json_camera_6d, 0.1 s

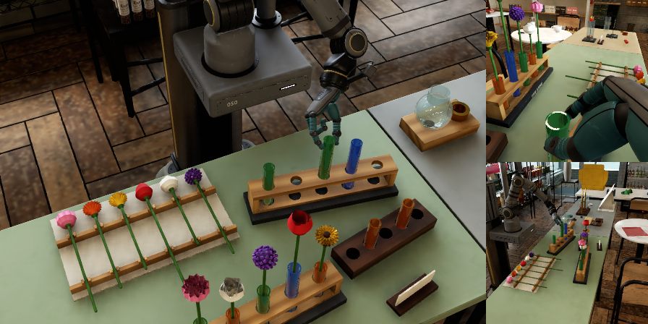R 179 -42 1256, 25 96 13, -91 27 -30, 11, tips 13 24 104, 13 56 105, 6 37 55. Base. Camera 1102, 0 -66 -75
{"arm": {"position": [0.179, -0.042, 1.256], "rotation": [0.324, 0.047, -0.945, -0.914, 0.274, -0.299], "gripper": 0.011, "thumb": [0.013, 0.024, 0.104], "index": [0.013, 0.056, 0.105], "middle": [0.006, 0.037, 0.055]}, "base": [0.000, 0.000, 0.000]}

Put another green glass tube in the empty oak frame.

{"arm": {"position": [0.180, -0.033, 1.268], "rotation": [0.324, 0.043, -0.945, -0.914, 0.273, -0.301], "gripper": 0.000, "thumb": [0.014, 0.030, 0.102], "index": [0.014, 0.051, 0.104], "middle": [0.006, 0.037, 0.055]}, "base": [0.000, 0.000, 0.000]}
